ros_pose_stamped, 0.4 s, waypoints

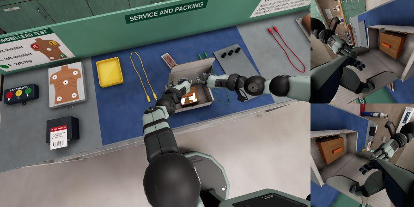R 601 -26 167, 75 -1 -66, 0 100 -1, 47, tips 13 10 105, 19 69 105, 5 70 105, -8 34 55. L 603 107 170, 76 0 -65, 0 100 0, 47, tips 13 -10 104, 20 -69 106, 6 -70 105, -8 -34 56. Base. Camera 350 261 779, 29 -5 -95, -24 -97 -2
right_pose: {position: {x: 0.6013, y: -0.0256, z: 0.1671}, orientation: {x: -0.002, y: 0.910, z: -0.005, w: 0.415}}
right_gripper: {position: 0.0470}
right_thumb: {thumb_x: 0.0133, thumb_y: 0.0100, thumb_z: 0.1046}
right_index: {index_x: 0.0194, index_y: 0.0691, index_z: 0.1053}
right_middle: {middle_x: 0.0053, middle_y: 0.0701, middle_z: 0.1048}
right_ring: {ring_x: -0.0084, ring_y: 0.0340, ring_z: 0.0551}
left_pose: {position: {x: 0.6028, y: 0.1070, z: 0.1698}, orientation: {x: 0.001, y: 0.908, z: -0.001, w: 0.420}}
left_gripper: {position: 0.0470}
left_thumb: {thumb_x: 0.0129, thumb_y: -0.0098, thumb_z: 0.1044}
left_index: {index_x: 0.0196, index_y: -0.0692, index_z: 0.1055}
left_middle: {middle_x: 0.0057, middle_y: -0.0696, middle_z: 0.1049}
left_ring: {ring_x: -0.0084, ring_y: -0.0338, ring_z: 0.0558}
base: {forward: 0.0000, left: 0.0000, turn_left: 0.000}

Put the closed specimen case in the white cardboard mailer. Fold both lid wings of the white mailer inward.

right_pose: {position: {x: 0.5691, y: -0.0526, z: 0.2043}, orientation: {x: 0.005, y: 0.911, z: -0.001, w: 0.411}}
right_gripper: {position: 0.0431}
right_thumb: {thumb_x: 0.0134, thumb_y: 0.0132, thumb_z: 0.1047}
right_index: {index_x: 0.0194, index_y: 0.0681, index_z: 0.1053}
right_middle: {middle_x: 0.0050, middle_y: 0.0695, middle_z: 0.1052}
right_ring: {ring_x: -0.0083, ring_y: 0.0338, ring_z: 0.0547}
left_pose: {position: {x: 0.5679, y: 0.1347, z: 0.2102}, orientation: {x: -0.014, y: 0.911, z: -0.012, w: 0.411}}
left_gripper: {position: 0.0429}
left_thumb: {thumb_x: 0.0133, thumb_y: -0.0133, thumb_z: 0.1044}
left_index: {index_x: 0.0195, index_y: -0.0682, index_z: 0.1055}
left_middle: {middle_x: 0.0057, middle_y: -0.0686, middle_z: 0.1049}
left_ring: {ring_x: -0.0084, ring_y: -0.0344, ring_z: 0.0558}
base: {forward: 0.0000, left: -0.0001, turn_left: 0.000}
